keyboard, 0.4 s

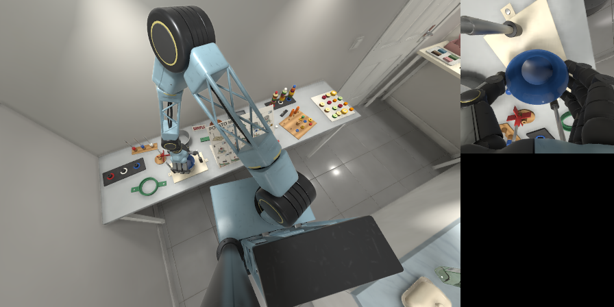R -285 903 395, 1 100 0, -11 0 -99, 103, tips 0 -66 176, 30 54 178, 0 60 178, -30 53 178. Base. Camera 984, 0 89 45, 100 0 0

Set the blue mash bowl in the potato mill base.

> d1 f20 s1 x16
